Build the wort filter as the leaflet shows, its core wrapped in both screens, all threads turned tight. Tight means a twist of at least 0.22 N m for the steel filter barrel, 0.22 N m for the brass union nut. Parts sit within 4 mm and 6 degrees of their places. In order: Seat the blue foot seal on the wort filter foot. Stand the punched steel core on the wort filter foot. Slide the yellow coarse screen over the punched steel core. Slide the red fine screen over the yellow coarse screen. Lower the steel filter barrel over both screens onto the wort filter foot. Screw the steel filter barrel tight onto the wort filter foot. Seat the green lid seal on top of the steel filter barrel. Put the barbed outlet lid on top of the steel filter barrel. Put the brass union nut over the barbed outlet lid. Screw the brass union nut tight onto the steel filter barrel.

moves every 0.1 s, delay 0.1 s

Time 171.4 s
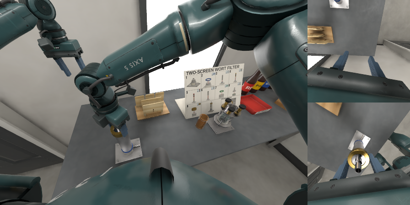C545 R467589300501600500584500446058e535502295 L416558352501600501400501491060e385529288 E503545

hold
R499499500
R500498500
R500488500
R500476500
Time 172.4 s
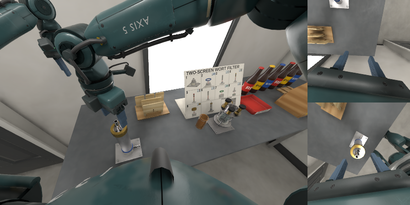C545 R470570300500600501583500444072e542494292 L416558352501600501400501491060e385529288 E503545

R550487495
R550489495
R547490495
R538493496
R528496498
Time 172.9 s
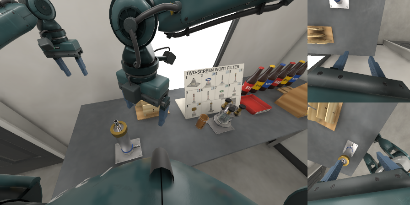C545 R496562297500600501583501444108e568488287 L416558352501600501400501491060e385529288 E503545

R515498499
hold
hold
hold
hold
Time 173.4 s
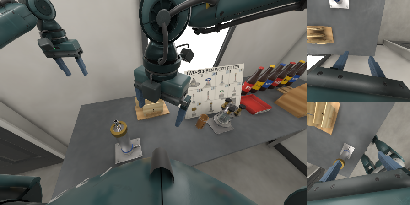C545 R504561296500600500583500444110e576488285 L416558352501600501400501491060e385529288 E503545

hold
hold
hold
hold
hold
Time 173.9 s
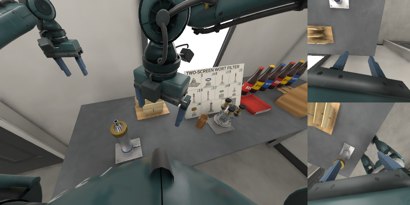C545 R504561296500600500583500444110e576488285 L416558352501600501400501491060e385529288 E503545

hold
hold
hold
hold
hold
